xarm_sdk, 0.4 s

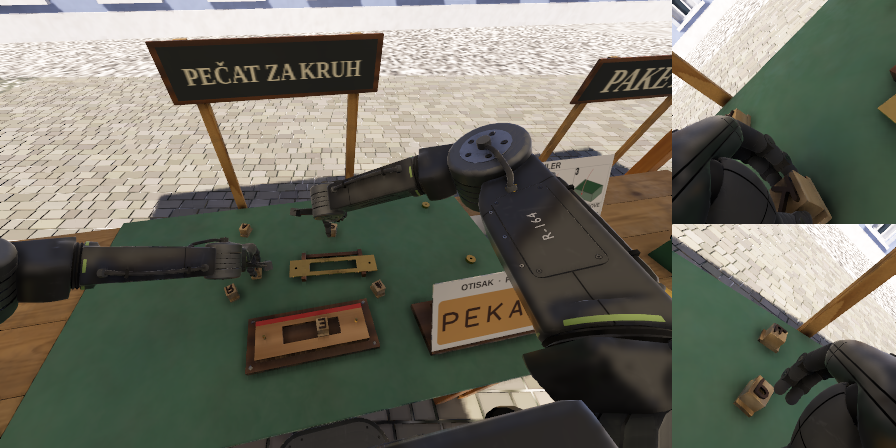R 610 -90 91, -2 0 -100, 94 -33 -1, 46, tips 13 10 104, 20 69 105, 6 69 105, -8 34 56, -18 33 50. L 544 135 37, 0 0 -100, -100 3 0, 23, tips 13 -21 104, 20 -57 105, 5 -57 105, -9 -36 46, -19 -35 42. Base. Camera 135 -15 610, 67 -13 -73, -19 -98 0
right.set_servo_cartesian([610.3, -90.2, 90.9, -179.2, 0.5, 70.8])
right.set_gripper_position(484)
right.move_thumb(12.7, 10.1, 104.4)
right.move_index(19.9, 68.5, 105.3)
right.move_middle(5.8, 68.6, 105.1)
right.move_ring(-8.4, 33.8, 55.6)
right.move_little(-18.1, 33.0, 50.0)
left.set_servo_cartesian([544.0, 134.7, 36.5, -180.0, 0.0, -91.8])
left.set_gripper_position(243)
left.move_thumb(12.8, -21.3, 104.1)
left.move_index(19.7, -56.9, 105.2)
left.move_middle(4.7, -56.9, 104.8)
left.move_ring(-8.6, -35.6, 46.5)
left.move_little(-18.6, -35.2, 42.4)
base.move(0.0, 0.0, 0.0)

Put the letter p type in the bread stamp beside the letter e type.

right.set_servo_cartesian([662.3, -103.7, 87.7, -180.2, 0.2, 68.3])
right.set_gripper_position(486)
right.move_thumb(12.8, 9.8, 104.4)
right.move_index(19.9, 68.7, 105.3)
right.move_middle(5.8, 68.7, 105.1)
right.move_ring(-8.5, 33.6, 54.9)
right.move_little(-17.9, 33.0, 50.0)
left.set_servo_cartesian([497.1, 103.4, 68.5, -180.0, 0.0, -91.3])
left.set_gripper_position(90)
left.move_thumb(14.7, -37.9, 99.4)
left.move_index(18.7, -47.5, 102.2)
left.move_middle(4.4, -48.5, 101.9)
left.move_ring(-8.9, -34.9, 47.1)
left.move_little(-18.3, -35.1, 42.3)
